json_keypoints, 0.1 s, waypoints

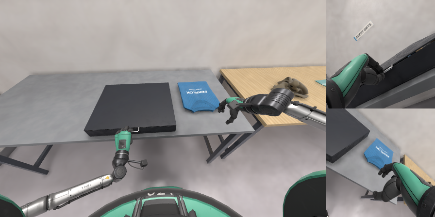R 405 -314 205, 1 0 -100, 100 1 1, 54, tips 15 12 124, 24 81 125, 6 81 125, -10 40 66, -22 39 59. L 423 161 70, 79 2 -61, -61 -2 -79, 0, tips 14 -41 124, 20 -49 124, 4 -49 123, -13 -48 123, -27 -53 109. Base. Camera 95 -4 611, 67 -3 -74, -5 -100 0
{"right": {"points": [403.8, -314.1, 324.5, 367.9, -314.0, 204.2, 441.8, -313.4, 204.9], "thumb": [14.9, 12.3, 124.2], "index": [23.7, 81.1, 125.4], "middle": [5.9, 81.1, 125.2], "ring": [-9.7, 40.3, 66.0], "little": [-21.5, 39.4, 59.2]}, "left": {"points": [328.3, 159.2, 142.9, 417.4, 161.0, 61.8, 429.6, 161.5, 77.7], "thumb": [14.2, -41.2, 124.2], "index": [20.1, -49.2, 124.5], "middle": [4.4, -48.8, 123.1], "ring": [-12.6, -48.4, 122.8], "little": [-27.0, -52.6, 109.3]}, "base": [0.0, 0.0, 0.000]}

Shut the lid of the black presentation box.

{"right": {"points": [403.2, -312.9, 324.6, 366.8, -313.5, 204.5, 440.5, -311.8, 204.8], "thumb": [15.0, 12.4, 124.3], "index": [23.7, 80.4, 125.4], "middle": [5.9, 80.6, 125.2], "ring": [-9.8, 40.3, 65.9], "little": [-21.3, 39.4, 59.2]}, "left": {"points": [328.0, 160.8, 144.7, 417.0, 162.3, 63.5, 429.3, 162.9, 79.5], "thumb": [13.2, -39.3, 124.1], "index": [21.0, -50.2, 124.4], "middle": [4.7, -47.1, 122.2], "ring": [-13.5, -48.4, 122.8], "little": [-27.6, -50.9, 108.8]}, "base": [-0.1, 0.0, 0.000]}
